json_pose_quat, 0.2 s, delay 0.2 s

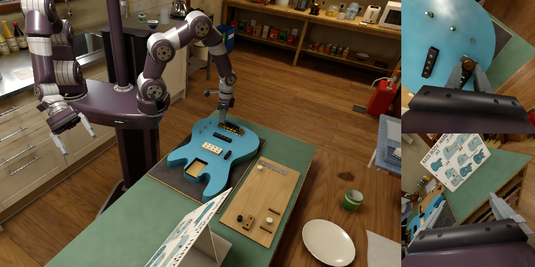R 377 44 1090, 48 72 -49, 64 -68 -37, 94. L -115 481 951, 0 -1 -100, -100 2 0, 30. Base. Camera 965 549 1684, -78 -12 -61, -20 98 6
{"right": {"position": [0.377, 0.044, 1.090], "rotation": [0.329, -0.832, -0.232, -0.382], "gripper": 0.094}, "left": {"position": [-0.115, 0.481, 0.951], "rotation": [0.001, 0.700, -0.714, 0.004], "gripper": 0.030}, "base": [0.000, 0.000, 0.000]}

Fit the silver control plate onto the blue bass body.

{"right": {"position": [0.377, 0.043, 1.090]}, "left": {"position": [-0.087, 0.521, 0.977], "rotation": [-0.046, 0.669, -0.741, -0.035], "gripper": 0.048}}
